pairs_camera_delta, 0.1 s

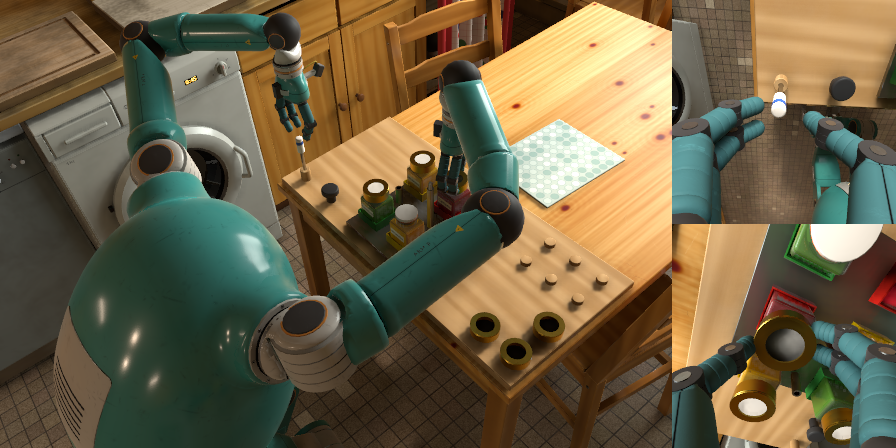R 244 -95 1271, 10 68 73, -44 69 -58, 46, tips 0 -32 145, 12 31 146, -12 31 146. L -80 -209 1363, 10 68 73, 60 54 -59, 34, tips 0 26 145, 12 -25 147, -12 -25 147. Base. Camera 1747, -11 -68 -73

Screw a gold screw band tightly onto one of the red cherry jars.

R: position x=+2 y=+1 z=+1 rotation rx=+3.0 ry=+18.5 rz=+19.6 grip=-15 thumb thumb_x=+0 thumb_y=+15 thumb_z=-4 index index_x=+0 index_y=-13 index_z=-3 middle middle_x=+0 middle_y=-13 middle_z=-3 | L: position x=+0 y=+0 z=+0 grip=+1 thumb thumb_x=+0 thumb_y=+0 thumb_z=+0 index index_x=+0 index_y=+0 index_z=+0 middle middle_x=+0 middle_y=+0 middle_z=+0 | base forward=+0 left=+0 turn_left=+0.0
